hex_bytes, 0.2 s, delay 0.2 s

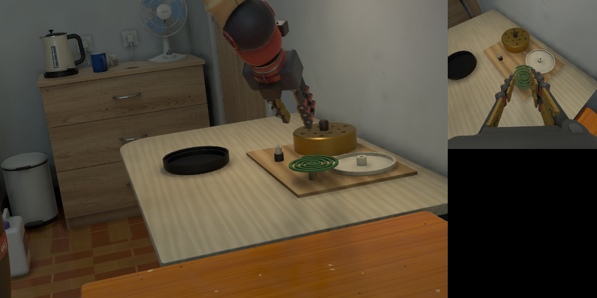R 113 253 1136, 29 70 66, 91 1 -41, 35. Camera 417, -3 26 96, 99 11 0

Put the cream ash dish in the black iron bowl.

90992B9E581A7747FABB2
